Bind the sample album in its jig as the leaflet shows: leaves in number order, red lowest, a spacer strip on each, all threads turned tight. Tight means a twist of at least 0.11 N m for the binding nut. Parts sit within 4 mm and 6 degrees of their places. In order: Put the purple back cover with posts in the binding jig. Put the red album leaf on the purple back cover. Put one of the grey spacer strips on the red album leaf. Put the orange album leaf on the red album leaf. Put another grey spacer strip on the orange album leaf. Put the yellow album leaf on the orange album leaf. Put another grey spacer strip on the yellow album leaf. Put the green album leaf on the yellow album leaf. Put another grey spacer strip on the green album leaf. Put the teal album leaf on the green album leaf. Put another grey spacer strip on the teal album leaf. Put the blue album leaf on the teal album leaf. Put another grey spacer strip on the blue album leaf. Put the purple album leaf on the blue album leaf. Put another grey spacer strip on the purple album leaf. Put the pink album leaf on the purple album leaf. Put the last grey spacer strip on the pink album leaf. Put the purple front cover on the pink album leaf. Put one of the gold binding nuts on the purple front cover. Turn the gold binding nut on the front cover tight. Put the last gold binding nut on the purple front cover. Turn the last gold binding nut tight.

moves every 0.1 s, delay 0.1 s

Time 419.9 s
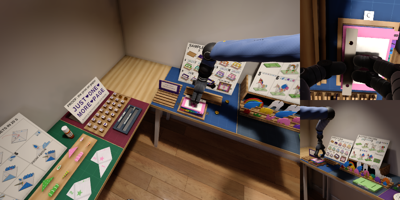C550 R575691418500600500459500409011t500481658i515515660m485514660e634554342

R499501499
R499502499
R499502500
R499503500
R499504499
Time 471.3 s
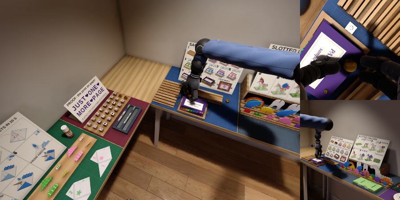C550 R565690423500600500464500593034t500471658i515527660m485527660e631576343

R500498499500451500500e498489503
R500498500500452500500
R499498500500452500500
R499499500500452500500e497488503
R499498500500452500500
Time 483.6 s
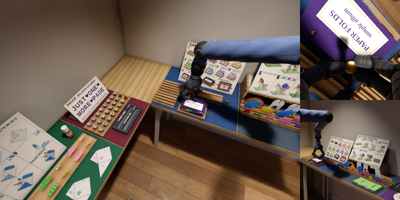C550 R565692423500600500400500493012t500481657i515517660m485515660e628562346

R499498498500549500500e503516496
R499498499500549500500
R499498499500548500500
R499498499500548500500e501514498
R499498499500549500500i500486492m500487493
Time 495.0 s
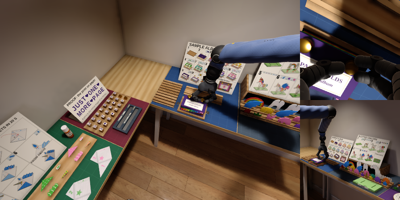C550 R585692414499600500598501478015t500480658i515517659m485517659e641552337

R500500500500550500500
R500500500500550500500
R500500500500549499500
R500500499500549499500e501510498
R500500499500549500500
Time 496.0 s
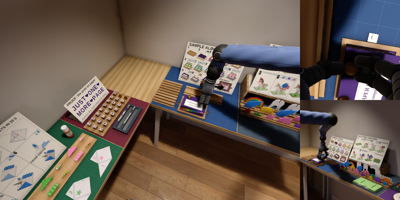C550 R586693414500600501450500413015t500480658i515517660m485518659e645567333

R500500498500549500500
R500500498500549500500e500513499
R500500498500549499500
R499499498500549499500
R499499498500548500500
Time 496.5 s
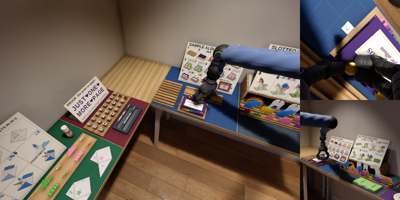C550 R586693414500600500401500489015t500480658i515517660m485518659e647573331

R499500499500547500500e499511499
R499500499500547500500
R499499499500547500500
R499499499500547500500
R499499499500547500500e498509500
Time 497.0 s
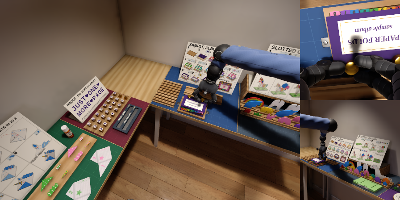C550 R586693413500600500430500571015t500480658i515517660m485518659e647580329

R498499499500547499500
R498499499500547500500
R498499500501546500500
R499499500500546500500
R498499500500547500500e497509500
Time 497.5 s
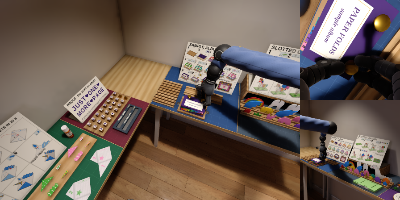C550 R585693413500600500512500599015t500480658i515517660m485517659e647585328

R498499500500546500500
R499499500500532500500
R499499500500513500500
R499499500
hold
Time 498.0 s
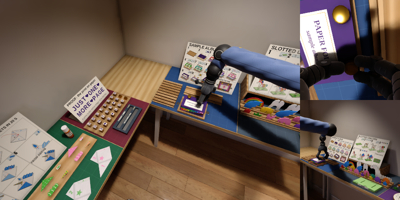C550 R585693413500600499563501578015t500480658i515517660m485517659e646587328

Ri500497498
Rt500502499i500498499m500499500
Rt500499500i500501500m500501500
Rt500498500i500502500m500502500
Rt500497500i500503500m500503500
Rt500496500i500504500m500504500
Rt500492501i500509500m500507500
R499498499t500495500m500507500
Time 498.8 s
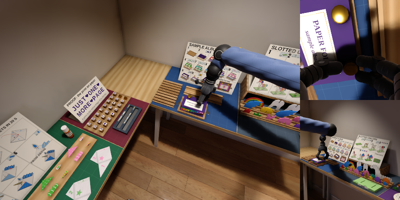C550 R585693413500600499563501578026t500474658i515522660m485522659e646587328

Rm500505501
hold
hold
R499495499500486500500
R500491499500465500500
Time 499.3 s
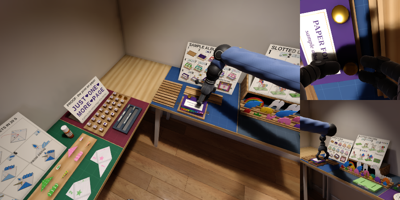C550 R585693413500600499556501583034t500471658i515528660m485527660e646587328

R500491499500454500500e501487503
R499495499500453500500e500487504
R500497499500454499500
R500498499500454499500
R500498499500453500500
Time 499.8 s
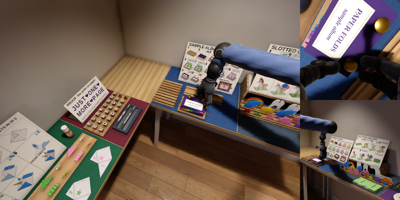C550 R586690413501600500471500596034t500471658i515528660m485527660e647580329

R500499499500453500500
R500498499500454500500e499491503
R499498500499454500500
R499498500500453500500
R499499499500452500500e498491504
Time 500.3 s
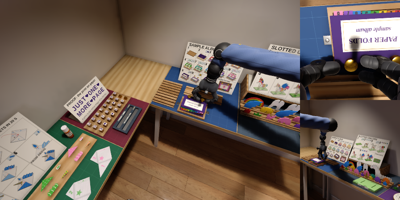C550 R586691413500600500407500537034t500471658i515528660m485527660e647576330

R500498500500452500500
R499497501500452500500
R499498500500452500500
R498498499500452500500e498489503
R498499499500452500500
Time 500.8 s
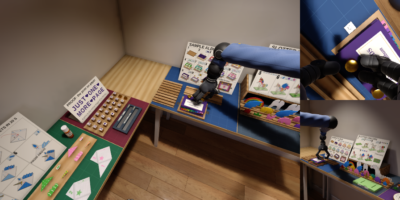C550 R586691414500600500415500448034t500471658i515528660m485527660e646570331

R498498500500451500500
R499499499500451500500e497490504
R499498499500452500500
R498498499500452500500
R498498499500452500500e495488505
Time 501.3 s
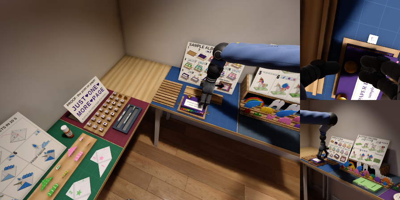C550 R585691414500600500492500400034t500471658i515528660m485527660e645563333

R499498499500452500500
R498498499500452500500
R498499499500452500500
R499498499500452500500e495489505
R499498499500452500500
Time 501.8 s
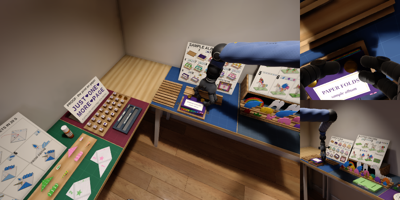C550 R585691414500600500575500434034t500471658i515528660m485527660e642556336

R499498498500452500500e494485505
R499498498500451500500
R498500498500451500500
R499502498500452500500
R500503498500458500500t500507500i500495500m500494500
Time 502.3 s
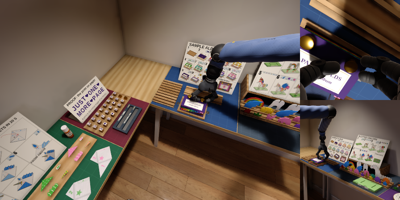C550 R585691413500600500598500521034t500471658i515528660m485527660e639548338

R499501499500477500500t500513500i500489500m500488500
R499499498500493500500i500489500m500488500
Rt500505500i500490500m500495499
Rt500496499i500501500m500499499
Rt500498498i500499499m500498499
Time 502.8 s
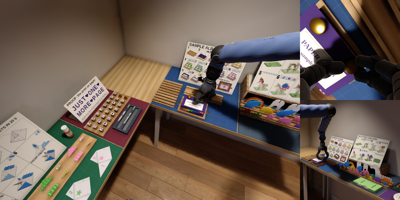C550 R585692413500600500591500541017t500478659i515518661m485518660e639546339

Rt500502497i500498498m500496498
Rm500497499
Rt500504499i500497499m500497499
Rt500504499i500497499
R499498499500507500500m500497499
R499498500500525500500i500496499
R499498500500541500500m500496499e504513498
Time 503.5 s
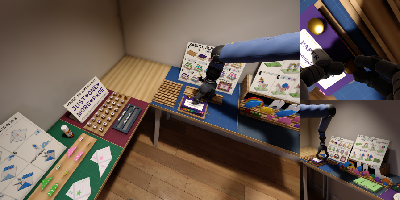C550 R585692413500600500595500532016t500479658i515518660m485516660e639548338

R499498500500548500500t500504499
R499498500500549500500t500505498i500496498
R499499501501548500500m500495498
R499499501501548500500i500496498
R500498500500549500500t500505498
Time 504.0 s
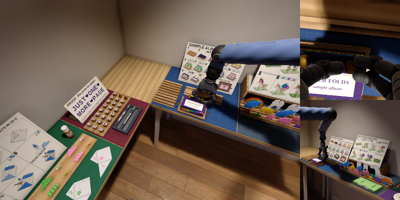C550 R585693414499600500584501445015t500479658i515517660m485516660e643557335

R500498500500549500500e502514499
R500498501500548499500
R500498500500548499500
R500498500500548500500
R500498500500548500500
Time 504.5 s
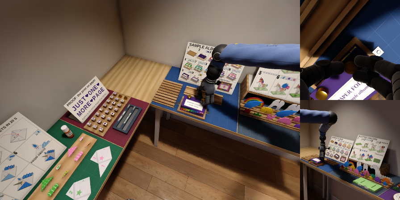C550 R585692414500600500506500400015t500479658i515517660m485516661e645564333

R501498499500549500500e502512497
R501498499500549500500
R500498499500548499500
R500498499500548499500
R500498499500548500500e501512497
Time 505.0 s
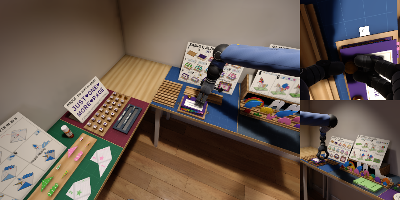C550 R586692414500600500423500436015t500479658i515517660m485516661e646571331

R500498499500549500500
R500498498500549500500
R500498499500548500500e500511498
R500498499500548500500
R499498499500548500500
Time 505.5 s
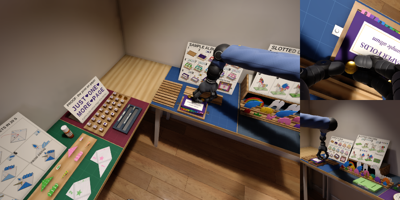C550 R586692413500600500403500523015t500479658i515517660m485516661e647577330

R499498499500547500500e499510499
R499498499500547499500
R499498499500547499500i500494497m500494497
R498498499501546500500
R498498499501546500500e500508498
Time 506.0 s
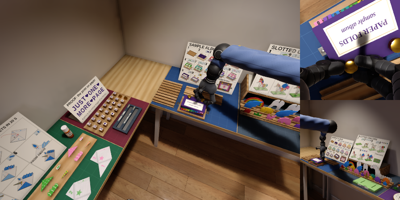C550 R586692413501600499458501591015t500479658i515517660m485515661e647582329

R498498499500546500500
R498498499500546500500
R498498499500547500500
R498498500501547500500
R498498500501534500500e499505499
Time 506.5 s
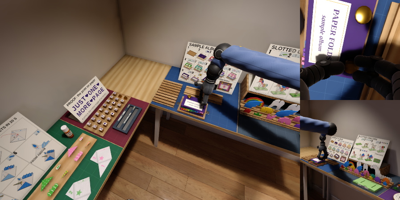C550 R585692413500600499545501589015t500479658i515516660m485515660e646587328

R499498499500514500500
R499498499500503500500
hold
hold
Ri500496498m500495497
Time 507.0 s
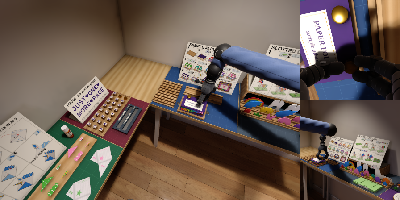C550 R585692413500600499563501578016t500478658i515517660m485516661e646587328

Rt500502499i500498499m500498499
Rt500499500i500501500m500501500
Rt500498500i500502500m500502500
Rt500497500i500503500m500503500
Rt500496500i500504500m500504500
Rt500492500i500509500m500511500
Rt500496500
Rm500506499
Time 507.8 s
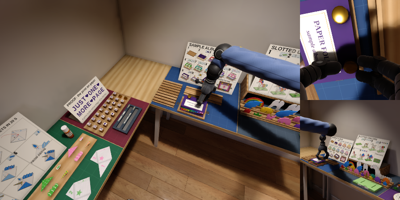C550 R585692413500600499563501578032t500471658i515525660m485526661e646587328

hold
hold
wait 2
R499496499500487500500
R499494499500467500500
R499493499500455500500
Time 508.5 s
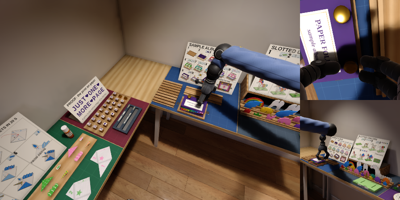C550 R585692413500600499551501586034t500471658i515527660m485527660e646586328

R499495499500453500500e500490503
R500497499500453500500e500490503
R500498499500453500500
R500499499500454500500
R500498500500454500500e499491503
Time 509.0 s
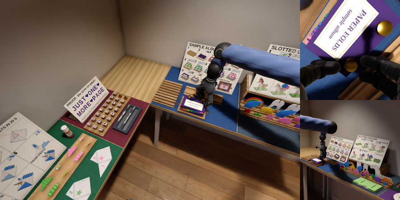C550 R585691413500600500464500593034t500471658i515527660m485527660e647581329

R500498500500454500500
R500498500500454500500
R500498500500453500500
R499498500500452500500e498490504
R499499499500452500500
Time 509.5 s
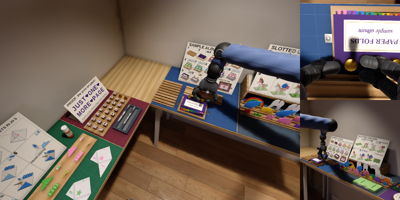C550 R586691413500600500405500530034t500471658i515527660m485527660e647575330

R499498500500452500500
R499498499500452500500
R498498500500452500500e498490503
R498498500500452500500
R498498500500451500500
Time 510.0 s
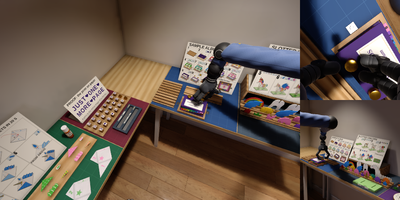C550 R586690414500600500419500441034t500471658i515527660m485527660e646569332

R499498500501451500500e498489503
R499499499501452500500
R498498499500452500500
R498498498500452500500
R498498498500452500500e495488506
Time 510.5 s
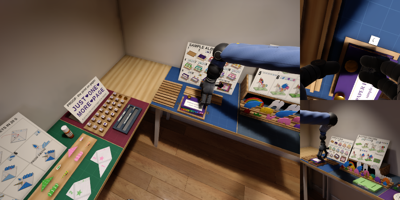C550 R585691414500600500499500400034t500471658i515527660m485527660e645564333

R499498499500452500500
R499498499500451500500
R498498499500451500500
R498498498500452500500e495486506
R499499498500452500500
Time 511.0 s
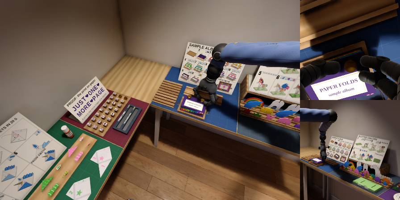C550 R585691414500600500580500440034t500471658i515527660m485527660e642556336

R499498498500452500500
R499499499500452500500
R499502498500452500500
R499503498500456500500t500506500i500495500m500495500e492489506
R499501499500474500500t500513500i500488500m500488500
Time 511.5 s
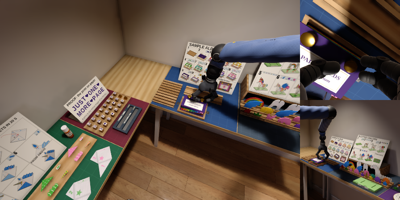C550 R585691413500600500596500527034t500471658i515527660m485527660e639548338

R499499499i500488500m500488500
Rt500509500i500495500m500494500
Rt500496500m500500499
Rt500498497i500498498m500498498
Rt500501497i500495498m500496498
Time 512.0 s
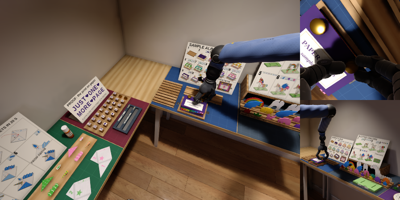C550 R585692413500600500591500541018t500479659i515519661m485519660e639548339

R499498499500500500500t500504497i500495498
Rt500502499i500498499m500499500
Rt500504499i500497499m500497500
R499498499500505500500
R499498499500523500500i500496499
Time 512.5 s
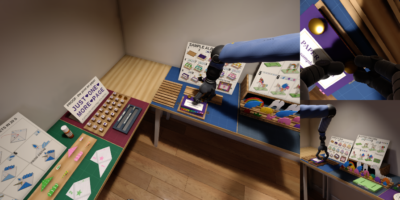C550 R585692413500600500592500540016t500479658i515517660m485517660e639548338

R499499500500540500500
R499499500500547500500i500495498m500496498
R499499500501548499500t500504498
R499499500500549499500t500505498i500495498m500495498
R499498500500549500500e503515498
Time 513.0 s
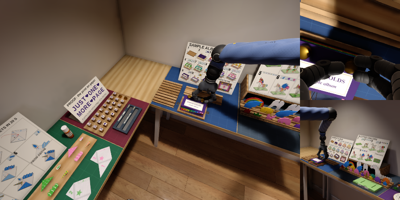C550 R585692414500600500593500464015t500479658i515516660m485516660e642557336

R499498500501548500500i500495497
R500498500501548499500
R500499500500549500500
R500498500500549500500e501515499
R500498500500548500500
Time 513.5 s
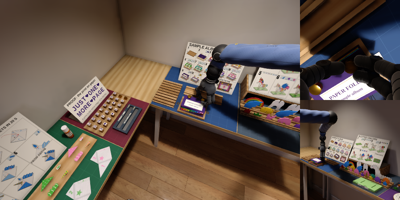C550 R585692414499600500526500403014t500479658i515516660m485516660e645564333

R500498500500548500500
R500498500500548499500e500513498
R500498499500548499500
R500498499500549500500e500511499
R500498499500549500500
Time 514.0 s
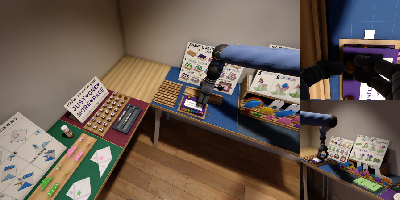C550 R585692414500600500438500421014t500480658i515517660m485517660e646570331

R500498499500548500500
R500498499500548500500
R500498499500549500500e499511499
R499498499500549499500
R499498499500548500500
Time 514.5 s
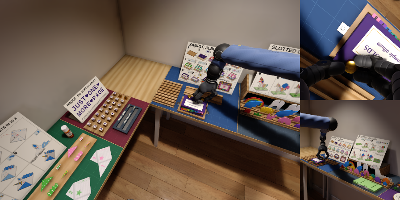C550 R586692413500600500400500503014t500480658i515517661m485517660e647576330

R499498499500548500500
R499498499500547500500e499509499
R499498499500546500500
R499498499500546500500
R498498499500547500500t500503499i500493496m500495497
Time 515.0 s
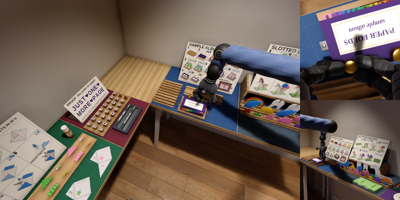C550 R586692413500600500441500581014t500480658i515517661m485516660e647581329

R498498499500547500500e498509499
R498498499500546500500
R498497499501546500500
R498497499501547500500
R498498500500547500500e498509499
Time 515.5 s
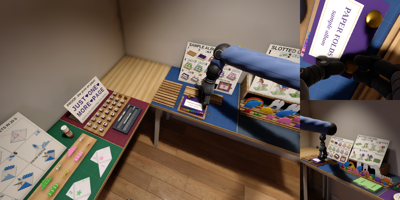C550 R585692413500600500526500597014t500479658i515516660m485516660e646587328

R498498500500536500500
R498497500501516500500
R499497499501504500500
hold
hold
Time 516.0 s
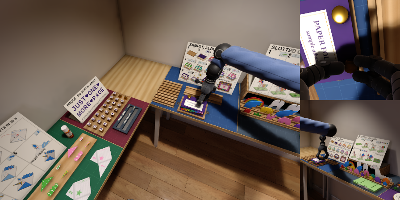C550 R585692413500600499563500577014t500479658i515516660m485516660e646588327

hold
Rt500502499i500497498m500498499
Rt500501500i500499500m500499500
Rt500498500i500502500m500502500
Rt500497500i500503500m500503500
Rt500496500i500504500m500504500
Rt500493500i500510500m500509500
Rt500495500i500509499m500509500
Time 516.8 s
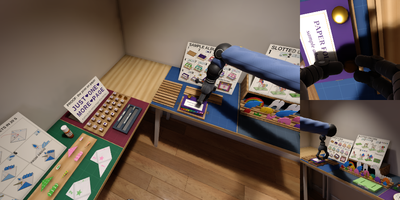C550 R585692413500600500563500577022t500475659i515520661m485519660e646588327

hold
hold
hold
hold
hold
R499497499500489500500
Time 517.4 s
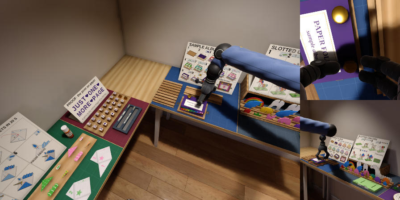C550 R585692413500600500563500577034t500471659i515528660m485527660e646588327

R499495499500469500500
R499494499500456500500e500488504
R500495499500452500500
R500497499500453500500
R500498499500454500500
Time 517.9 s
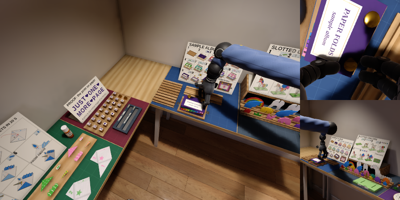C550 R585690413500600500492500600034t500471659i515528660m485527660e647583328

R500499499500454500500
R500499499500453499500e499491503
R500498500500453499500
R500497500500454500500
R500499500499454500500
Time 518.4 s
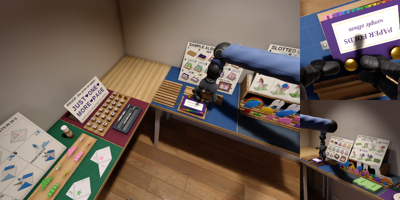C550 R586691413500600500417500556034t500471659i515528660m485527660e647579329

R499498500500453500500e499490503
R499498500500452500500
R499498499500451500500
R498498500500451500500
R499499500500452500500e497489505
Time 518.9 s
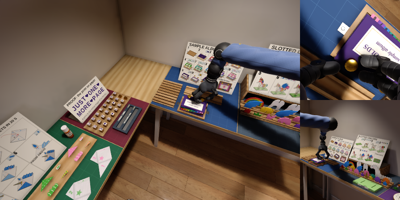C550 R586690414500600500406500467034t500471659i515528660m485527660e647573330

R499498500500452500500
R498497500500452500500
R498498499500452500500
R498499499500452500500
R498499499500451500500e497489503
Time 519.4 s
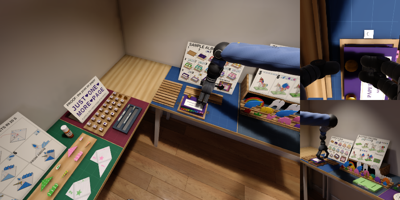C550 R585690414500600500469500405034t500471659i515528660m485527660e646567332

R498498499500451500500
R498498499500452500500
R499499498500452500500e496490505
R499497499500452500500
R499498498500452500500
